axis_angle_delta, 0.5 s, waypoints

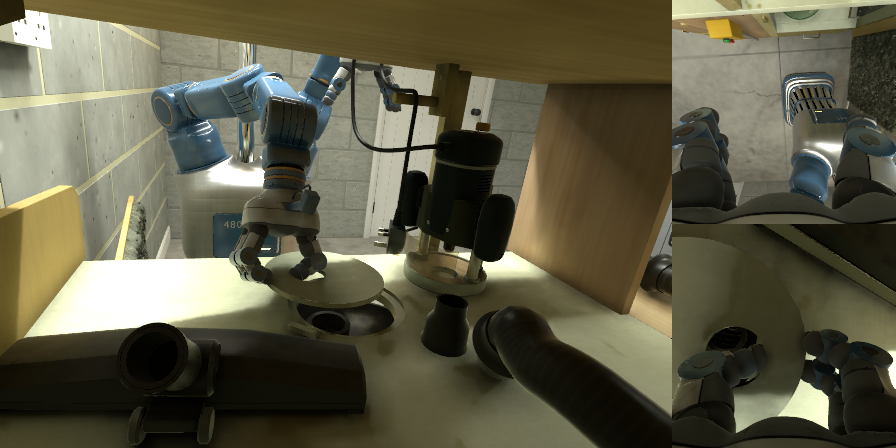R 723 4 67, 46 -8 -89, 17 -97 18, 27, tips 0 -25 106, 16 26 109, -15 25 109. L 395 210 303, 0 0 -100, 0 -100 0, 115, tips 0 72 116, 15 -71 117, -15 -71 117. Camera 1201 -71 306, -91 28 -31, 27 96 9

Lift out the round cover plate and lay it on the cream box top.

right position: -2.9 -10.6 1.0; rotation: 0.94 0.30 -0.15 0.2; gripper: 1.2; thumb: 0.0 1.6 -1.1; index: -0.2 -1.7 -1.1; middle: 0.0 -1.5 -0.8
left position: 0.0 0.0 0.0
